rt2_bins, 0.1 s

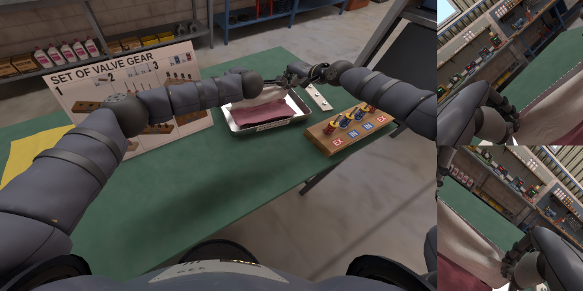R 742 -267 92, 34 16 -93, 83 41 37, 0, tips 15 34 124, 20 49 125, 4 49 125, -12 47 122, -28 49 110. L 690 -72 107, 36 5 -93, -92 -14 -37, 0, tips 16 -34 124, 22 -48 125, 5 -46 125, -12 -47 121, -28 -49 109. Base. Head 0 55. Camera 123 0 540, 57 0 -82, 0 -100 0

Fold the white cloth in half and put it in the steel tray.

0 125 127 125 127 132 127 255 128 128 128 128 128 128 128 128 128 128 128 128 128 128 128 125 127 125 128 131 128 255 128 128 128 128 128 128 128 128 128 128 128 128 128 128 128 128 128 128 128 128
